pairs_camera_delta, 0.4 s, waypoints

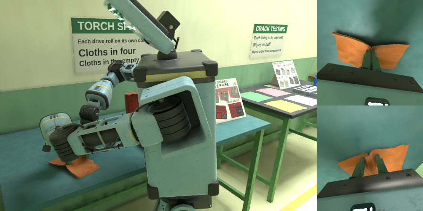R -360 237 1222, -17 97 17, 79 24 -57, 32. L -411 255 1151, 8 89 46, -80 -22 56, 3. Base. Camera 665, 4 -95 -32

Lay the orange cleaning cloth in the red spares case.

R: position x=-1 y=+13 z=+4 rotation rx=+0.0 ry=+0.0 rz=-0.1 | L: position x=+0 y=+0 z=+0 grip=-3 | base forward=+0 left=+0 turn_left=+0.0
